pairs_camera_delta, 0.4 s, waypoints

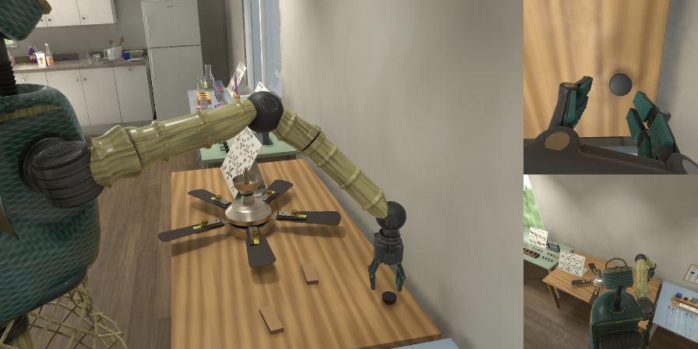R 387 335 1394, 4 93 37, 99 2 -15, 66. Base. Camera 1708, -4 -92 -39

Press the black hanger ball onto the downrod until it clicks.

position x=+14 y=+11 z=+18 rotation rx=+0.5 ry=-2.7 rz=-1.0 | base forward=+0 left=+0 turn_left=+0.0
